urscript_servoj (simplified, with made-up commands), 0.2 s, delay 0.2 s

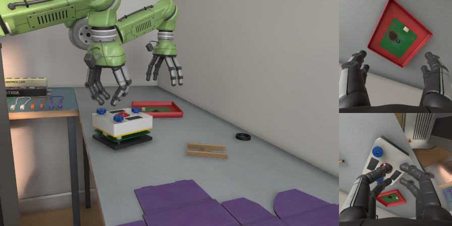R joints -44 -23 46 85 146 125 0, 319 87 121, -2 20 -98, -100 -4 1, 17, tips 18 -16 147, 18 17 147, -18 17 147, -18 -17 147. L joints 42 4 11 100 66 -154 -8, 367 454 127, 0 0 -100, -85 53 0, 126, tips 18 73 147, 18 -73 147, -18 -73 147, -18 73 147. Torso joints 775. Base. Camera 632 -545 270, -22 94 -26, 97 24 4
right: servoj([-0.7640, -0.4009, 0.8079, 1.4793, 2.5401, 2.1802, -0.0002])
right: rq_move(220)
right: set_thumb([0.018, -0.016, 0.147])
right: set_index([0.018, 0.017, 0.147])
right: set_middle([-0.018, 0.017, 0.147])
right: set_ring([-0.018, -0.017, 0.147])
left: servoj([0.7298, 0.0726, 0.1955, 1.7446, 1.1459, -2.6930, -0.1394])
left: rq_move(0)
left: set_thumb([0.018, 0.073, 0.147])
left: set_index([0.018, -0.073, 0.147])
left: set_middle([-0.018, -0.073, 0.147])
left: set_ring([-0.018, 0.073, 0.147])
set_torso([0.775])
set_base([0.000, 0.000, 0.0000])

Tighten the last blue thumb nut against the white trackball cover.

right: servoj([-0.6665, -0.3716, 1.0106, 1.1537, 2.4883, 2.3271, -1.0653])
right: rq_move(219)
left: servoj([0.7300, 0.0913, 0.1563, 1.7673, 1.1513, -2.6993, -0.1345])
left: set_index([0.018, -0.072, 0.147])
left: set_middle([-0.018, -0.072, 0.147])
set_base([0.000, 0.000, 0.0002])
